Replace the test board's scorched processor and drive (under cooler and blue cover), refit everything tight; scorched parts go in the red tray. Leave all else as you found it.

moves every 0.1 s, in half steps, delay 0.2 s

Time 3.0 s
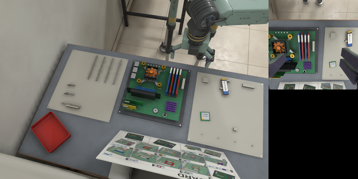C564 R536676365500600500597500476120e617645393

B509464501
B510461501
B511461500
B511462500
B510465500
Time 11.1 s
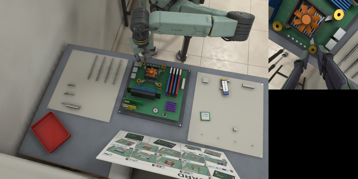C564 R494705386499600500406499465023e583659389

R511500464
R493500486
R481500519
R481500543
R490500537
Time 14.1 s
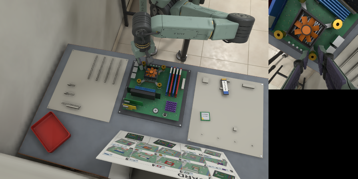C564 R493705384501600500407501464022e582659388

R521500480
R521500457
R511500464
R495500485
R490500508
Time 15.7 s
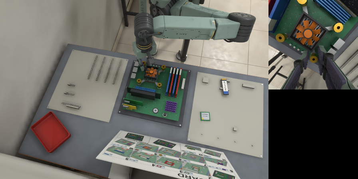C564 R495705380500600500407500464021e583661389

R489500536
R505500509
R516500484
R516500467
R507500472
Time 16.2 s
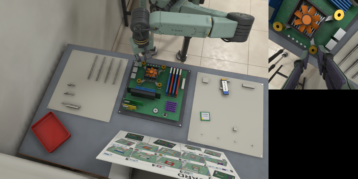C564 R494705385500600500407500464022e583660389

R494500489
R488500515
R486500532
R493500528
R505500509
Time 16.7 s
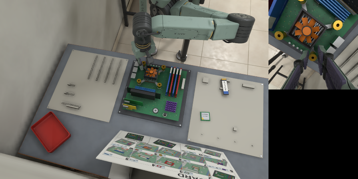C564 R494705383500600500407500464021e582660388

R514500485
R515500470
R508500474
R496500489
R487500513
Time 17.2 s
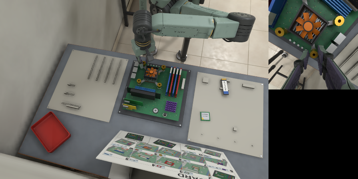C564 R495705381500600500407500464021e584661389

R485500530
R493500528
R503500509
R514502485e511518502
R515500470
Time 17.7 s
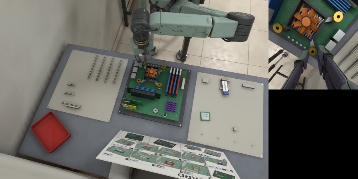C564 R493705386500600500407500464021e583659389

R506500475
R493500492
R486500515
R485500530
R494500525
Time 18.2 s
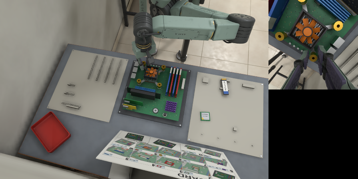C564 R494705382500600500407500464022e583661388

R505500509
R514502485
R515500470
R506500475
R494500489
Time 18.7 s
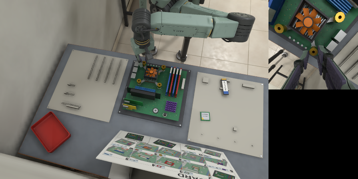C564 R495705383500600500407500464021e584661389

R492500507
R497500516498504501500
R500500513498522501500
R499500504500538500488e497514491
R498500501502528499500
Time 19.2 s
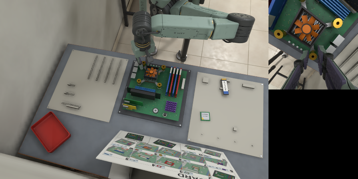C564 R494705383500600499405499467021e583662388

R500500500500504500500e501494504
R500500500500468500500
R500498500500440500500
R500496500500426500500
R500496500500428500500
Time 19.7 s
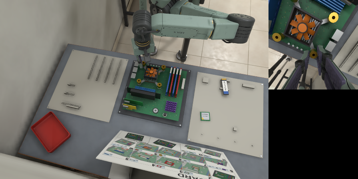C564 R494705383500600500406500467017e583657390

R500496500500454500500
hold
hold
hold
R494484500e494516481
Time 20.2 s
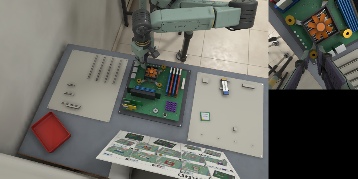C564 R494704383500600500427500432017e584650395

R482472498e481522464
R447482493e448498448
R411498488e416490427
R394506488500500500500e398500419
R397514489e402498436
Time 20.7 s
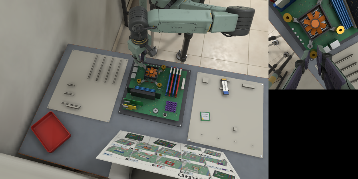C564 R486700382500600500427500432017e573651384

R428536493e436502461
R463556496e469514477
R489552498
R498536501
R500518500
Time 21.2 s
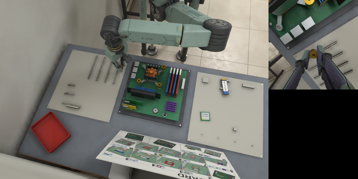C564 R467709380501600500427501432017e557653373

R502508499500500500510
R500502500500500500509
hold
R500500500
hold
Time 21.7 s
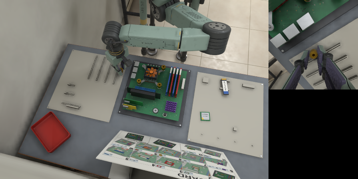C564 R467713380500600500427500432026e557654373

hold
hold
R500484500
R502464499
R516442490500504500500
R533430480500510500500
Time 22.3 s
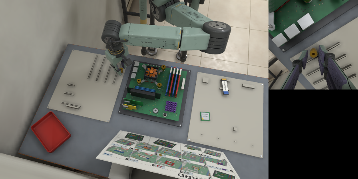C564 R468708380500600500426500432026e558653374

R559444467500518500500e549514521
R578466456500524500500e560534522
R589482451499528498500e568544525
R593490449499528498500e569526540
R591492450501528497500e563510548
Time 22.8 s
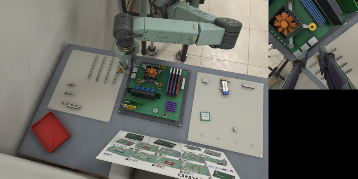C564 R484696371499600500416499446026e572658380

R593492449499528498500e559500556
R590496448499528498500e552502552
R583502453499526498500e545498550
R555528469500518500500e531496540
R525554487
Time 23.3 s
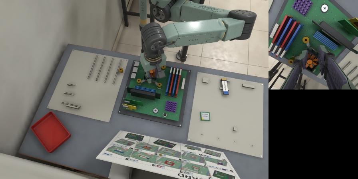C564 R509696356499600500404499471026e587659394

R507550496
R502534499
R498516501
hold
hold
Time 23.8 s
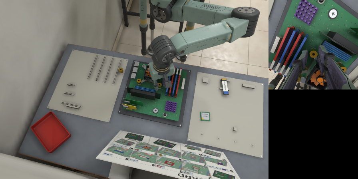C564 R511705355499600500404499472026e590662396

hold
R500500500500498500483
R502500499500496500500
R502500499500490500500
R500500500500480500500
R500500500499450498500
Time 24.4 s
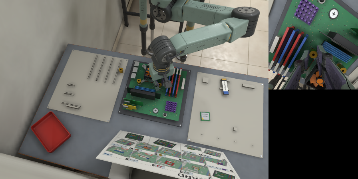C564 R511705355499600500406499467018e590662396

R500500500500422500500
R500500500500410500500
R500500500500414500510e496474512
R500500500500448500505
R500500500500482500500
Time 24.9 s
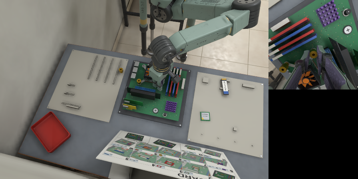C564 R511706355500600500449500414019e589653400

hold
R500500500500506500500
R500498500500540500500e502524487
R501496497500568500500
R510496492500552500500
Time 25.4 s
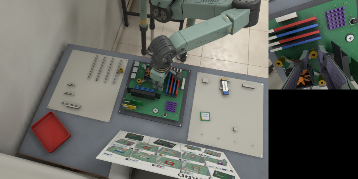C564 R511705356500600500441500419022e590655400

R516498490
R507500489
R493500492
R476500510
R469500532
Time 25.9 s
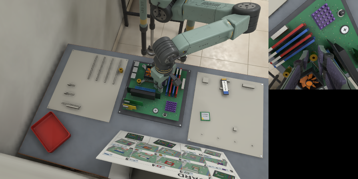C564 R512705353499600500424500435023e590659398

R479500531
R501500516
R524500490
R534500469
R521502469
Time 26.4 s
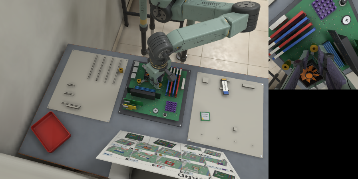C564 R511705356499600500424499435023e590658398

R499502484
R478500510
R469500532
R479500531e497498499
R501500516e506506506
